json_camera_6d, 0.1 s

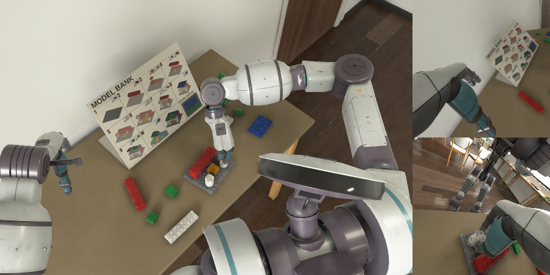R 62 60 1350, 0 54 84, 18 83 -54, 12, tips 21 35 153, 23 81 154, 9 55 79. L -394 80 1035, 0 55 84, 27 80 -53, 119, tips 22 14 152, 30 -130 154, 6 -130 154. Base. Camera 1240, 0 -55 -84
{"right": {"position": [0.062, 0.060, 1.350], "rotation": [0.984, -0.149, 0.095, 0.177, 0.825, -0.536], "gripper": 0.012, "thumb": [0.021, 0.035, 0.153], "index": [0.023, 0.081, 0.154], "middle": [0.009, 0.055, 0.079]}, "left": {"position": [-0.394, 0.080, 1.035], "rotation": [0.962, -0.229, 0.151, 0.274, 0.804, -0.528], "gripper": 0.119, "thumb": [0.022, 0.014, 0.152], "index": [0.030, -0.130, 0.154], "middle": [0.006, -0.130, 0.154]}, "base": [0.000, 0.000, 0.000]}

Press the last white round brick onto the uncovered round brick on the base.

{"right": {"position": [0.063, 0.070, 1.362], "rotation": [0.984, -0.150, 0.098, 0.179, 0.820, -0.543], "gripper": 0.000, "thumb": [0.023, 0.055, 0.147], "index": [0.026, 0.060, 0.148], "middle": [0.009, 0.056, 0.079]}, "left": {"position": [-0.394, 0.080, 1.035], "rotation": [0.962, -0.229, 0.151, 0.274, 0.804, -0.528], "gripper": 0.119, "thumb": [0.022, 0.014, 0.152], "index": [0.030, -0.130, 0.154], "middle": [0.006, -0.130, 0.154]}, "base": [0.000, 0.000, 0.000]}
